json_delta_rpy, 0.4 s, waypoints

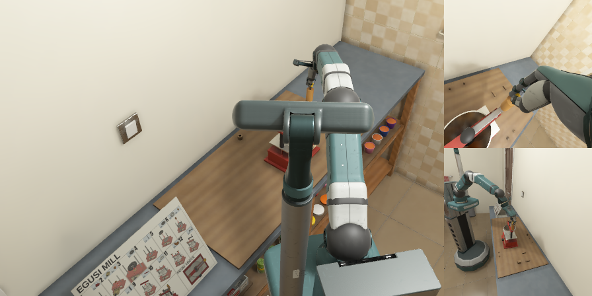R 797 -117 334, 5 19 -98, 90 -44 -4, 1, tips 16 45 120, 25 54 126, 6 68 129. Base. Camera -508 313 1378, 70 -3 -71, -13 -99 -8

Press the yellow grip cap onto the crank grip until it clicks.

{"arm": {"position": {"x": -2.5, "y": 1.7, "z": -7.9}, "rotation": {"roll": -0.1, "pitch": -0.3, "yaw": 0.5}, "grip": 0.00, "thumb": {"thumb_x": -0.2, "thumb_y": 8.6, "thumb_z": -3.7}, "index": {"index_x": -0.2, "index_y": 0.8, "index_z": 0.3}, "middle": {"middle_x": -0.7, "middle_y": -13.4, "middle_z": -5.3}}}
